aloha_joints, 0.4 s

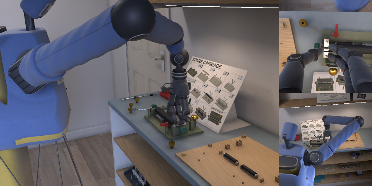R joints 123 45 -120 120 -74 17 60, 660 -261 89, 0 0 -100, -20 98 0, 14, tips 0 -19 177, 15 18 178, -15 17 178. Torso joints 587. Base. Camera 323 -1454 597, 13 94 -30, 99 -15 -5
[2.152, 0.793, -2.093, 2.094, -1.294, 0.297, 1.039, 0.09, 0.000, -0.019, 0.177, 0.015, 0.018, 0.178, -0.015, 0.017, 0.178, 0.587, 0.000, 0.000, 0.000]

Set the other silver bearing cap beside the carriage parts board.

[2.137, 0.795, -2.095, 2.096, -1.286, 0.280, 1.040, 0.09, 0.000, -0.019, 0.177, 0.015, 0.018, 0.178, -0.015, 0.017, 0.178, 0.587, 0.000, 0.000, 0.000]
